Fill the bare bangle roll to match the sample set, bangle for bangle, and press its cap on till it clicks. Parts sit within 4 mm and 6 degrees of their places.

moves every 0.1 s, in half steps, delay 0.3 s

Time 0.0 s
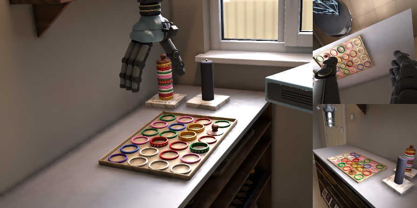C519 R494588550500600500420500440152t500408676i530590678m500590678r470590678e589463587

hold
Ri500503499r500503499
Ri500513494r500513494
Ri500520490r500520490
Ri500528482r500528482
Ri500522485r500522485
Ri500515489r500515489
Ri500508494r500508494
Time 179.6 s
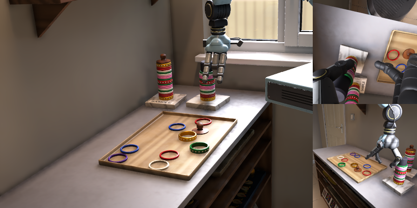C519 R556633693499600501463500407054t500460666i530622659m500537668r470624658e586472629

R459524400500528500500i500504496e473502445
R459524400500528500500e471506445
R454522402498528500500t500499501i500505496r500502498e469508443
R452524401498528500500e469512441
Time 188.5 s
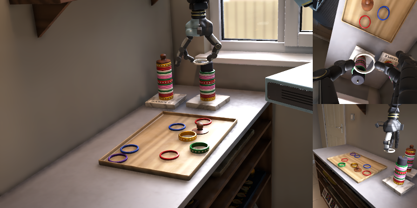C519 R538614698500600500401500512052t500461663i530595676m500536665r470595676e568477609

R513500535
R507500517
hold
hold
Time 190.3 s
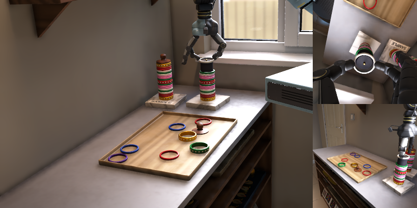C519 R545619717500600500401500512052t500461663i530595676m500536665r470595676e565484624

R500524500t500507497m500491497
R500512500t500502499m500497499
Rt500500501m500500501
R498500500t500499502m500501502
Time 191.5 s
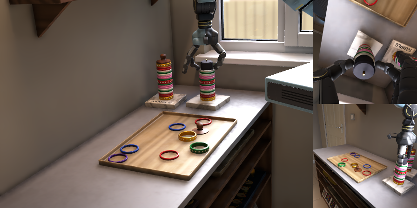C519 R545629717500600500401500512059t500457668i530595676m500539670r470595676e562488627

Rt500501499
Rt500501499
hold
R500502496
R496502482
R490504459i500529481r500530481
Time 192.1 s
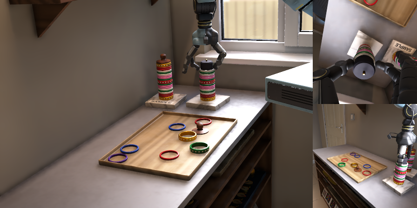C519 R545629717500600500401500512057t500459667i530595676m500539670r470595676e562488627

R480512432t500502499i500527483m500496499r500527483
R474518411t500503499i500517490m500494498r500516490e495486445
R468522403t500504499i500496503m500493498r500497502e493490439
R468522403t500498500i500505496m500503500r500506495e495492441
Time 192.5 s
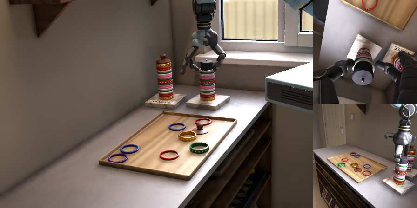C519 R544629711500600500401500512057t500459666i530608669m500539670r470609669e562487624

R468524405t500499500i500505496m500501500r500506495e495494443
R468526403t500497500i500509492m500505499r500508493e493494445
R466526403e493496447
R466526405t500498500e493500447
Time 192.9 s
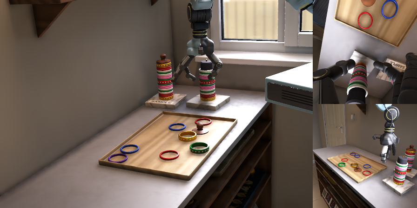C519 R537634690500600500401500512051t500461665i530618662m500536669r470619662e561484612

R466526405
R466526405
R466526405
R466526407e491508445
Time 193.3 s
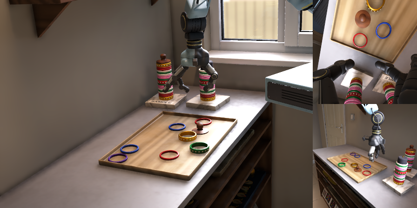C519 R528641666500600501401500512056t500459665i530624657m500539668r470624657e559483597

R466526405e489512443
R466526405e491512445
R466526405e493514445
R466526407e493516445
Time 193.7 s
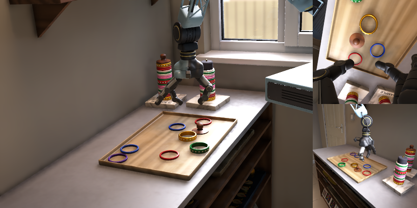C519 R522646648500600501401500512057t500459665i530625657m500539668r470624657e558484588

R466526405
R466526405
R466524405498502500500
R466524405e495524439
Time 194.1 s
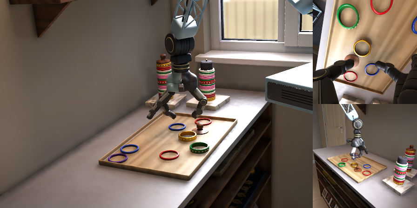C519 R514652627500600501401500512057t500459665i530625657m500539668r470624657e556488575

R464526407e495526437
R466524407e499526442
R471520417e501522448
R474516431
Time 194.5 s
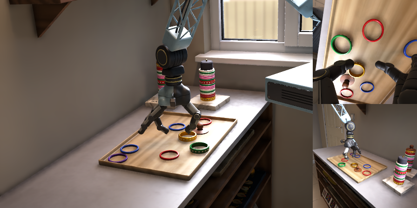C519 R506657606501600500401501513057t500459665i530625657m500539668r470624657e554492562

R482512450
R487506469
R495502486
hold
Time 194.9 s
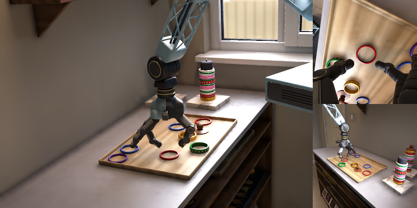C519 R500662589501600500401501513057t500459665i530625657m500539668r470624657e554498550

R500500500
hold
hold
hold
